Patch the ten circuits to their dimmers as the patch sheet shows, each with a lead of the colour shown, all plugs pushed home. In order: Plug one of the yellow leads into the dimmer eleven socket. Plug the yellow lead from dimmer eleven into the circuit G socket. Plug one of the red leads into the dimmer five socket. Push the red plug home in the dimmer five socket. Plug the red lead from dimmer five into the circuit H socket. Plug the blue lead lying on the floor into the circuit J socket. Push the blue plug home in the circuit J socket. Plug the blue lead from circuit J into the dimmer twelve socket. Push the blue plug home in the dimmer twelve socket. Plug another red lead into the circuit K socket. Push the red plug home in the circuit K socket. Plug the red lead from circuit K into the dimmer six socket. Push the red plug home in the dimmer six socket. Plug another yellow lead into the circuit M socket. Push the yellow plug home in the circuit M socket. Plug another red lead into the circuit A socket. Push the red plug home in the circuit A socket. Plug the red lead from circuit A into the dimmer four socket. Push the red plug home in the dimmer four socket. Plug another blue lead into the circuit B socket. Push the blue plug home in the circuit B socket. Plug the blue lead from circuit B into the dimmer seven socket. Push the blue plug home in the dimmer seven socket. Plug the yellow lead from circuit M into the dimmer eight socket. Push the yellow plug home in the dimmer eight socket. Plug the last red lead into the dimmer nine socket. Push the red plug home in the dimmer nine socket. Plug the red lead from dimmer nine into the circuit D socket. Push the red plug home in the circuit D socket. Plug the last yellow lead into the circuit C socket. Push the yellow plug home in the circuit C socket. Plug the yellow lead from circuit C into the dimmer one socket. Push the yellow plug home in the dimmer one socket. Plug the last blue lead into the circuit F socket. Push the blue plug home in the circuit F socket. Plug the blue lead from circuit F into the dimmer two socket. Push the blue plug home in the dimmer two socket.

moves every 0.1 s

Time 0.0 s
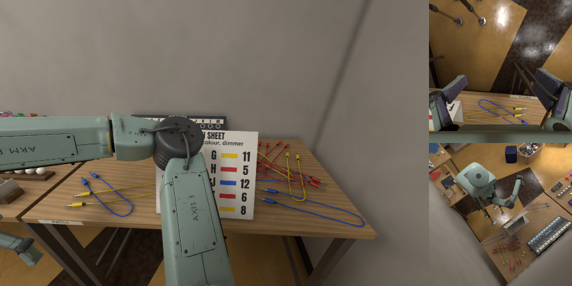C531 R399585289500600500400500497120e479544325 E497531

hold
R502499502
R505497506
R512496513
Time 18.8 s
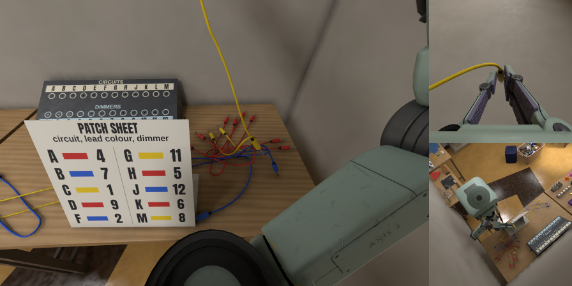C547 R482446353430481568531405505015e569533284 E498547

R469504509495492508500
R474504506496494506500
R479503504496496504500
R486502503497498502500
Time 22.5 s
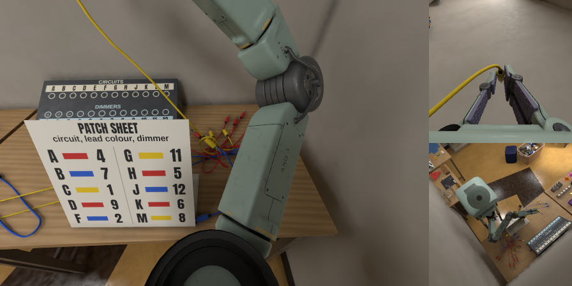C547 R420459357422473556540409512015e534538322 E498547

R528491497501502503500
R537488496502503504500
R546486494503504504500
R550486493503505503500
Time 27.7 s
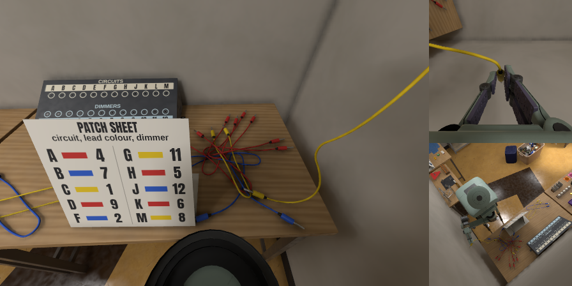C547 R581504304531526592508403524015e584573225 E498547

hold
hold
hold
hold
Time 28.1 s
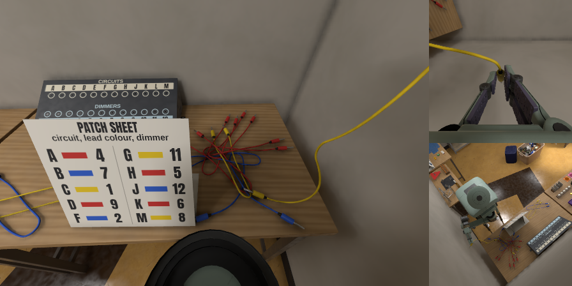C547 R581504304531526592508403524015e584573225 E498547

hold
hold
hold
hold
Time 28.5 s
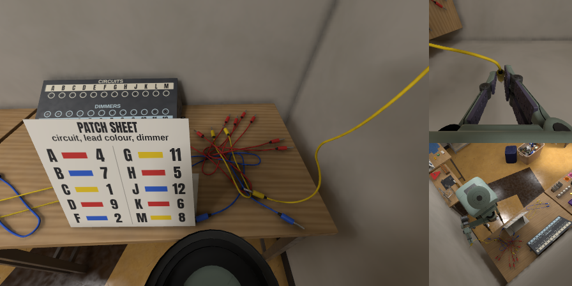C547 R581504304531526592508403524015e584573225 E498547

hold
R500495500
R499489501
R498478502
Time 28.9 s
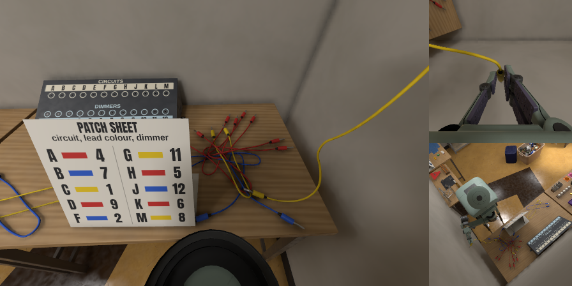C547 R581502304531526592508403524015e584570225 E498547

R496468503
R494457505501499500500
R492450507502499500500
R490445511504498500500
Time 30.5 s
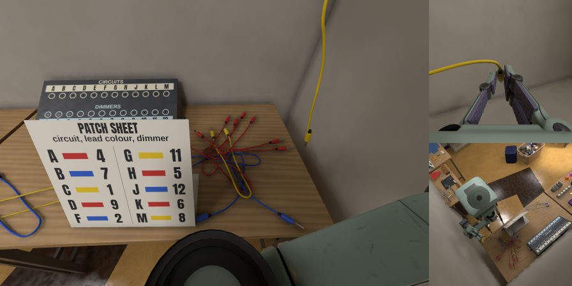C547 R546438336475476594519404480015e578542270 E498547

R454495531503482505500
R451498529501483504500
R451502527500485504500
R448503525500486503500
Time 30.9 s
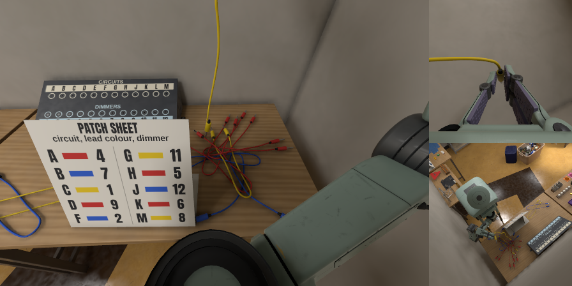C547 R523437352452470582532406484015e572542287 E498547

R448505523499487501500e481501532
R446506521499489498500e479498530
R446507519501491496500e479498527
R445507516502492495500
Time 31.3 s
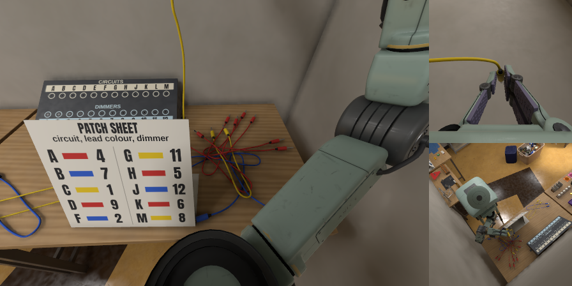C547 R500439361438471573532406490015e563542300 E498547

R444508514502492493500
R443508511502493492500
R444507508502495492500
R445506506502496492500
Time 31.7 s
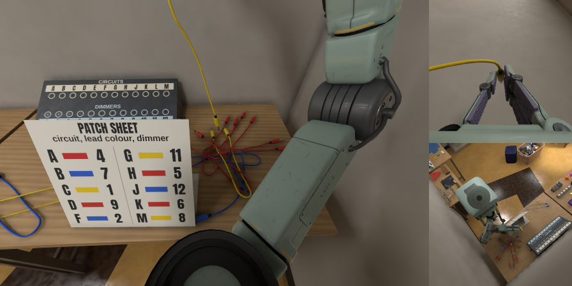C547 R475443367428477565522403490015e553538308 E498547

R443506504502497493500
R443506502501498495500e475487511
R443505500501498496500e474487510
R446504499e474487509
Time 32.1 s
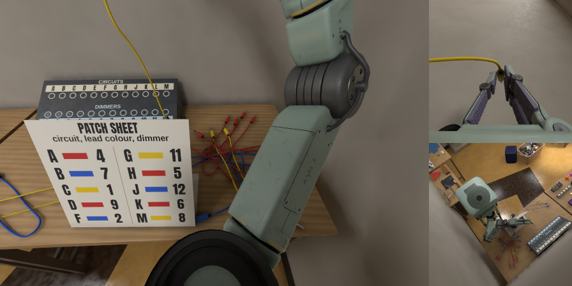C547 R452445369424482562514402489015e542532313 E498547

R451503498e469494515
R460501498e465502520
R469501499e470502516
R479500499e480501509
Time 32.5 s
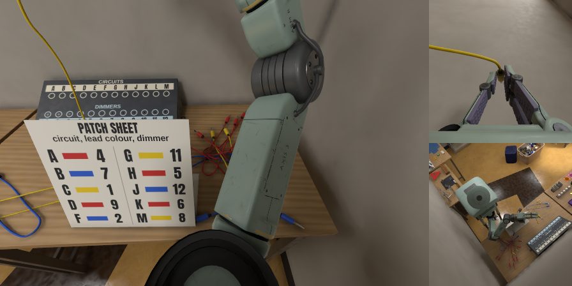C547 R431446368423483561513402489015e529531320 E498547

R487500498e486501506
R492500499e489503506
Re492503505
R499500500
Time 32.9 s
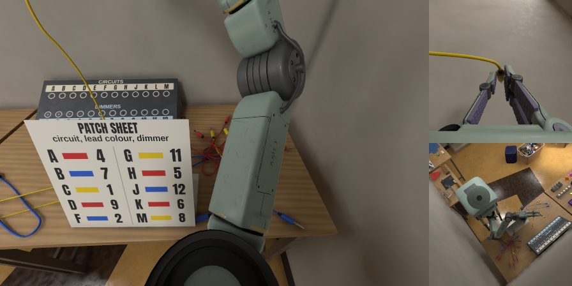C547 R427446368423483561513402489015e524532323 E498547

hold
hold
hold
hold
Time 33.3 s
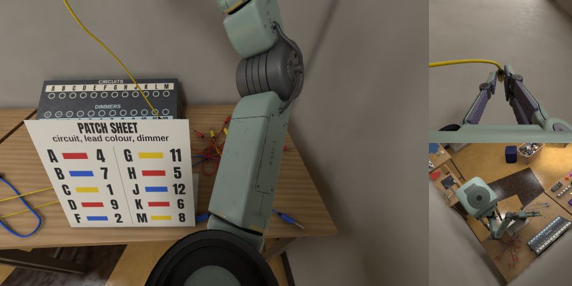C547 R427446368423482561513402489015e524532323 E498547

R500500500
hold
hold
hold
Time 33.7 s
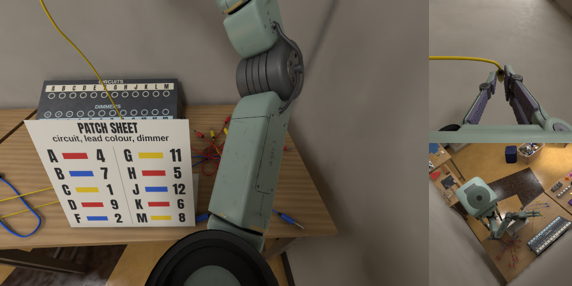C547 R427446368423482561513402489015e524532323 E498547

hold
hold
hold
hold
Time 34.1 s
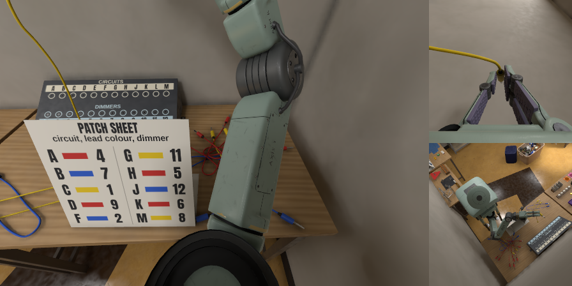C547 R427446368423482561513402489015e524532323 E498547

hold
hold
hold
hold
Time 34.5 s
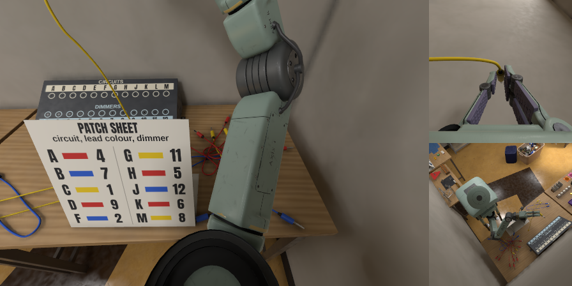C547 R427446368423482561513402489015e524532323 E498547

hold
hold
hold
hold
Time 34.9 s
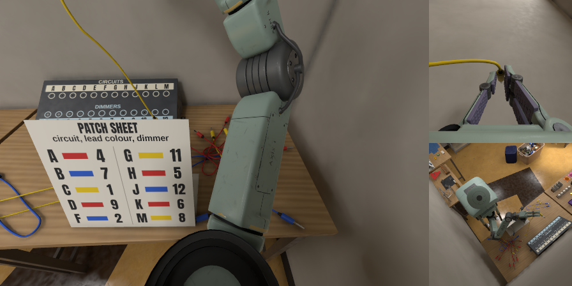C547 R427446368423482561513402489015e524532323 E498547

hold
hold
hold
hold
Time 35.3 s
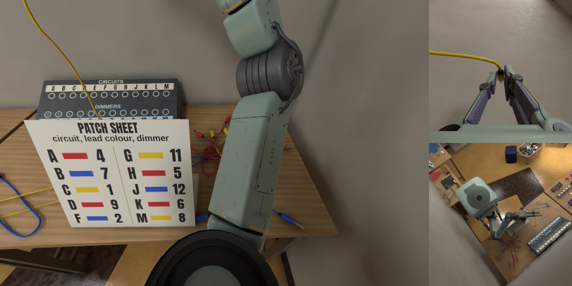C547 R427446368423482561513402489015e524532323 E498547

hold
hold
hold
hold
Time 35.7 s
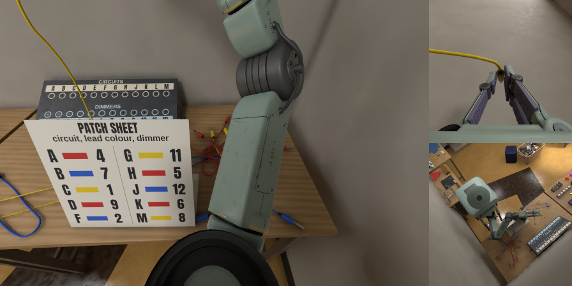C547 R427446368423482561513402489015e524532323 E498547

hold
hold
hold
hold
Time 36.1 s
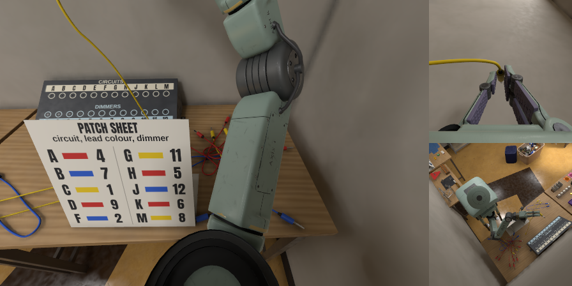C547 R427446368423482561513402489015e524532323 E498547

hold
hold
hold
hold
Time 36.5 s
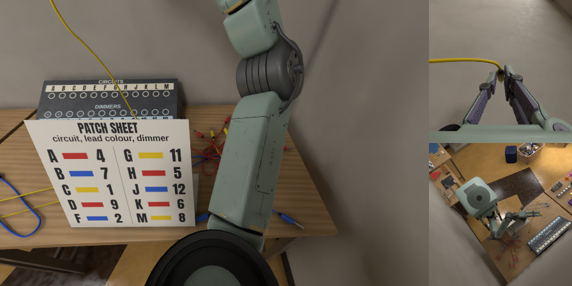C547 R427446368423482561513402489015e524532323 E498547

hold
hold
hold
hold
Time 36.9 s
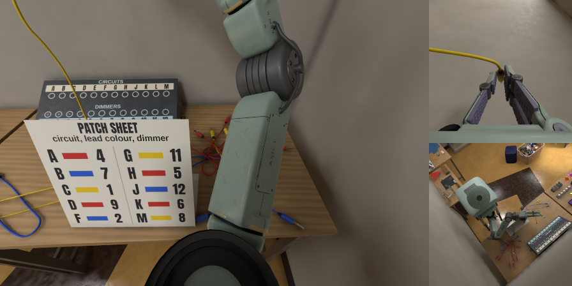C547 R427446368423482561513402489015e524532323 E498547

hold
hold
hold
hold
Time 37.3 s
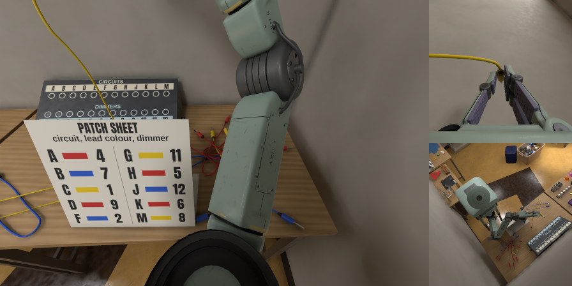C547 R427446368423482561513402489015e524532323 E498547

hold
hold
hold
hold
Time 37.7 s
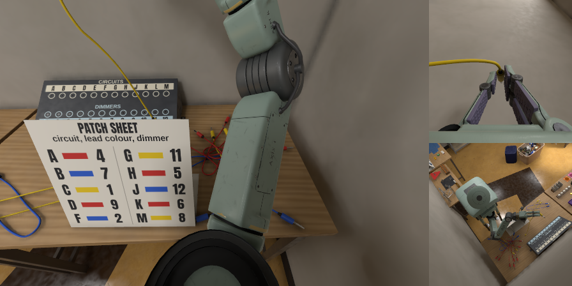C547 R427446368423482561513402489015e524532323 E498547

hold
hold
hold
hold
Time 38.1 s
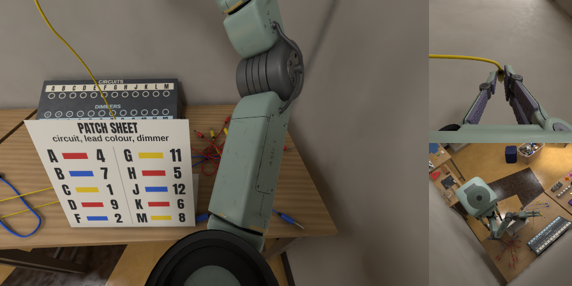C547 R427446368423482561513402489015e524532323 E498547

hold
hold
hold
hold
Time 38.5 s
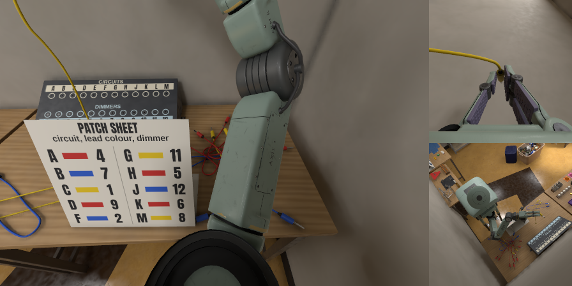C547 R427446368423482561513402489015e524532323 E498547

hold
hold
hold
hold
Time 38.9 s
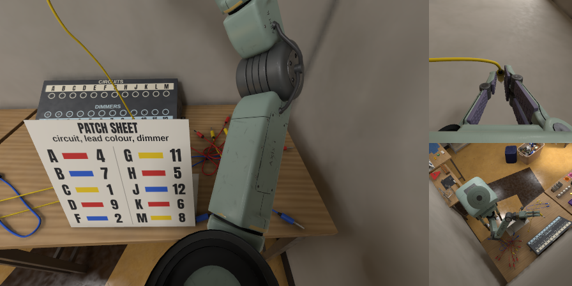C547 R427446368423482561513402489015e524532323 E498547

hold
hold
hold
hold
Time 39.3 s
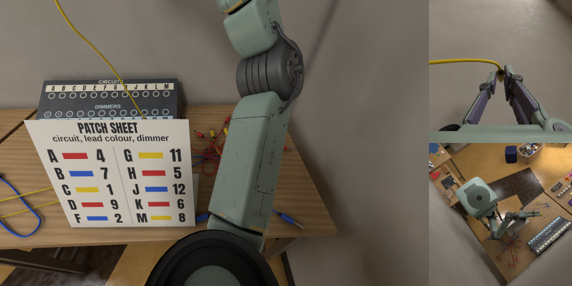C547 R427446368423482561513402489015e524532323 E498547

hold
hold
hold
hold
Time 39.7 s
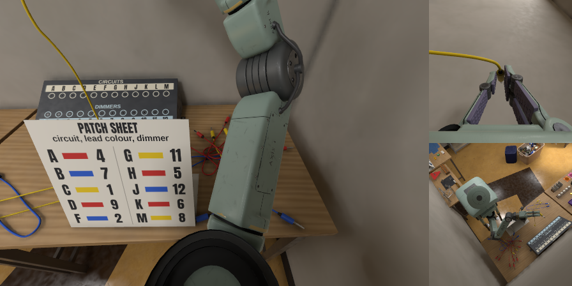C547 R427446368423482561513402489015e524532323 E498547

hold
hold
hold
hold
